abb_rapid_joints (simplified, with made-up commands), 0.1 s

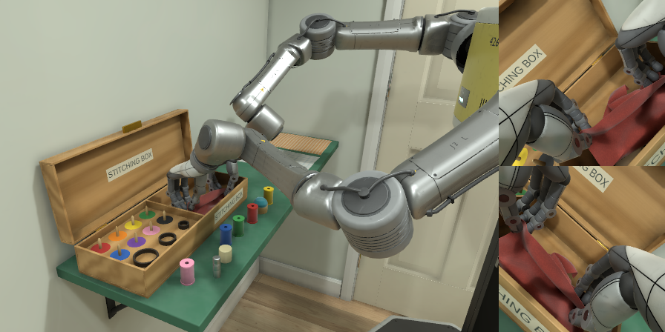R joints 87 26 -104 74 -127 53 -86, 707 -21 28, 4 0 -100, 100 -8 4, 15, tips 16 35 135, 25 66 136, 6 66 136, -11 67 131. L joints 47 32 -48 86 39 -59 26, 753 115 52, 3 -1 -100, -88 47 -3, 0, tips 18 -48 132, 24 -63 135, 6 -59 135, -11 -58 131. Torso joints 741. Base. Camera 490 875 498, 14 -91 -39, -99 -17 3
T_ROB_R: MoveAbsJ [87.3,26.3,-103.9,74.3,-127.5,52.7,-86.2], v10, fine, tool0;
T_ROB_R: g_MoveTo 14.9;
T_ROB_R: Set_thumb [16.0,35.1,134.6];
T_ROB_R: Set_index [24.8,66.2,135.5];
T_ROB_R: Set_middle [6.1,66.2,135.6];
T_ROB_R: Set_ring [-11.4,66.8,131.1];
T_ROB_L: MoveAbsJ [47.0,31.5,-48.3,85.9,39.1,-59.5,26.0], v10, fine, tool0;
T_ROB_L: g_MoveTo 0.0;
T_ROB_L: Set_thumb [18.4,-48.5,132.1];
T_ROB_L: Set_index [24.1,-63.1,135.0];
T_ROB_L: Set_middle [5.8,-59.5,134.6];
T_ROB_L: Set_ring [-11.0,-57.5,131.2];
Set_torso [740.7];
Set_base [0.0,0.0,0.0];

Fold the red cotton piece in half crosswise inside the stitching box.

T_ROB_R: g_MoveTo 9.6;
T_ROB_R: Set_thumb [16.5,39.1,133.6];
T_ROB_R: Set_index [24.8,63.2,135.0];
T_ROB_R: Set_middle [6.0,64.2,135.1];
T_ROB_R: Set_ring [-11.4,63.3,131.2];
T_ROB_L: Set_thumb [18.4,-58.8,128.3];
T_ROB_L: Set_index [23.2,-56.0,131.7];
T_ROB_L: Set_middle [5.7,-55.8,132.9];
